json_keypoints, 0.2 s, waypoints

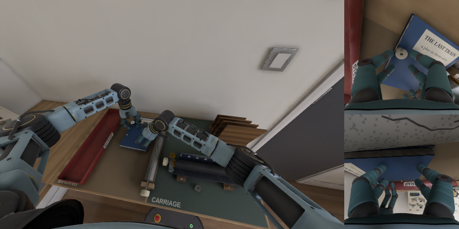R 437 219 45, 7 59 -81, -99 11 0, 60, tips 19 -38 131, 19 38 131, -19 38 131, -19 -38 131. L 512 308 39, -7 -4 -100, 43 -91 0, 31, tips 18 23 131, 19 -23 131, -19 -23 131, -19 23 131. Base. Camera 129 13 585, 67 11 -74, 16 -99 0
{"right": {"points": [429.2, 148.6, 142.2, 476.6, 214.9, 45.5, 397.5, 223.3, 45.2], "thumb": [18.6, -37.8, 131.3], "index": [18.6, 37.9, 131.0], "middle": [-18.6, 37.6, 131.0], "ring": [-18.6, -37.5, 131.2]}, "left": {"points": [520.5, 312.3, 158.6, 522.3, 285.1, 39.0, 500.8, 330.8, 38.9], "thumb": [18.5, 23.4, 131.0], "index": [18.6, -23.3, 130.8], "middle": [-18.6, -23.3, 130.8], "ring": [-18.6, 22.7, 130.6]}, "base": [0.0, 0.0, 0.000]}

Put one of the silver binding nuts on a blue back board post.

{"right": {"points": [430.4, 148.4, 134.2, 480.5, 214.1, 37.1, 394.8, 223.3, 37.4], "thumb": [19.6, -40.6, 131.3], "index": [18.6, 41.8, 131.4], "middle": [-18.6, 37.9, 131.1], "ring": [-18.6, -38.4, 131.0]}, "left": {"points": [522.0, 311.3, 157.6, 529.9, 285.3, 38.1, 498.6, 324.4, 38.0], "thumb": [18.5, 24.1, 130.3], "index": [18.6, -23.4, 130.8], "middle": [-18.6, -23.0, 130.9], "ring": [-18.6, 22.2, 130.8]}}
